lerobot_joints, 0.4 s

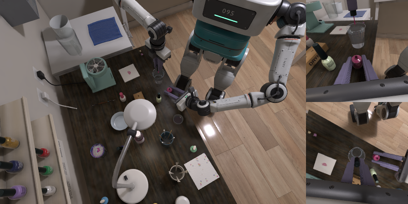R joints 102 59 -103 129 -86 84 -91, 349 -224 145, 0 0 -100, 34 94 0, 16. L joints 56 17 -86 73 -57 49 -83, 390 -137 18, -29 -82 -50, -94 33 0, 31. Torso joints 325. Base. Camera 859 44 994, -34 -22 -91, -46 89 -4
{"right_j1.pos": 102.1, "right_j2.pos": 58.9, "right_j3.pos": -102.6, "right_j4.pos": 128.9, "right_j5.pos": -86.5, "right_j6.pos": 84.1, "right_j7.pos": -91.2, "right_grip.pos": 13, "left_j1.pos": 56.5, "left_j2.pos": 16.8, "left_j3.pos": -86.3, "left_j4.pos": 73.2, "left_j5.pos": -56.8, "left_j6.pos": 48.6, "left_j7.pos": -83.0, "left_grip.pos": 24, "t1.pos": 324.5, "forward.pos": 0.0, "left.pos": 0.0, "turn_left.pos": 0.0}

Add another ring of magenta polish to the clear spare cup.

{"right_j1.pos": 99.4, "right_j2.pos": 58.6, "right_j3.pos": -104.1, "right_j4.pos": 128.7, "right_j5.pos": -89.9, "right_j6.pos": 82.2, "right_j7.pos": -90.9, "right_grip.pos": 8, "left_j1.pos": 56.5, "left_j2.pos": 16.8, "left_j3.pos": -86.3, "left_j4.pos": 73.3, "left_j5.pos": -56.8, "left_j6.pos": 48.6, "left_j7.pos": -83.0, "left_grip.pos": 20, "t1.pos": 324.6, "forward.pos": 0.3, "left.pos": 0.0, "turn_left.pos": 0.0}
